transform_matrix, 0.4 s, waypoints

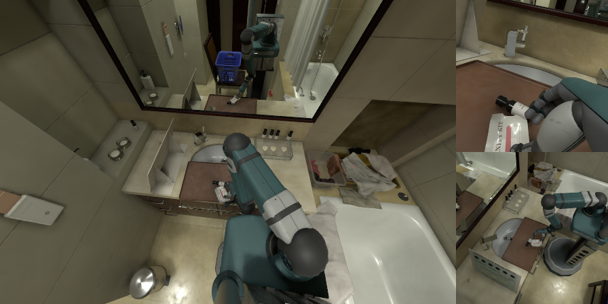R 350 247 839, 6 51 -86, 99 9 12, 41, tips 15 16 125, 21 72 125, 4 73 125. Base. Head 8 55. Camera 11 183 1754, 57 8 -82, 14 -99 0
matrix: -0.134 0.989 0.060 0.350 0.858 0.086 0.507 0.247 0.496 0.120 -0.860 0.839; gripper: 0.041; thumb: 0.015 0.016 0.125; index: 0.021 0.072 0.125; middle: 0.004 0.073 0.125
base: 0.000 0.000 0.000
head: 0.140 0.959

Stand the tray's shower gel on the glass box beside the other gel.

matrix: -0.084 0.995 0.055 0.345 0.836 0.040 0.547 0.247 0.542 0.091 -0.835 0.838; gripper: 0.027; thumb: 0.015 0.024 0.124; index: 0.021 0.068 0.125; middle: 0.004 0.070 0.125
head: 0.140 0.957
